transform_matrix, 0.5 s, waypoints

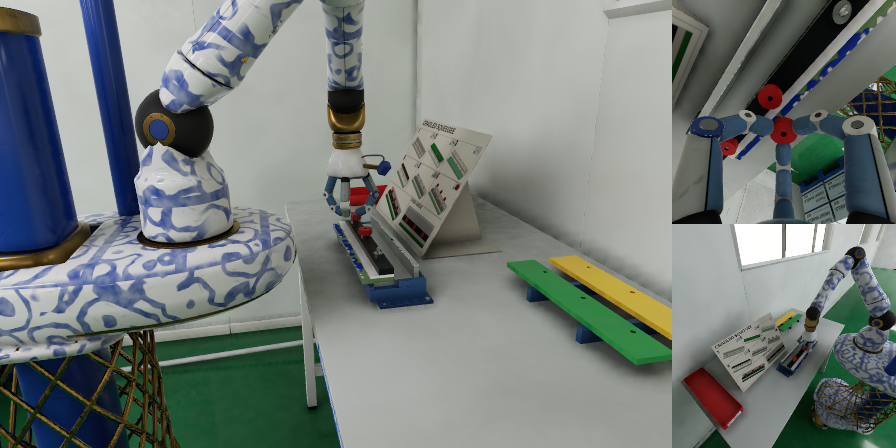R 359 187 109, 0 0 -100, -98 -19 0, 23, tips 0 -21 132, 17 9 132, -17 9 132. Base. Camera 176 -765 406, 15 94 -30, 98 -17 -4
matrix: 0.186 -0.983 -0.001 0.359 -0.983 -0.186 0.000 0.187 -0.001 0.001 -1.000 0.109; gripper: 0.023; thumb: 0.000 -0.021 0.132; index: 0.017 0.009 0.132; middle: -0.017 0.009 0.132
base: 0.000 0.000 0.000

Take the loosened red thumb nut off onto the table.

matrix: -0.621 -0.784 -0.004 0.331 -0.784 0.621 0.002 0.305 0.001 0.004 -1.000 0.109; gripper: 0.009; thumb: 0.000 -0.015 0.129; index: 0.008 0.003 0.126; middle: -0.008 0.004 0.127
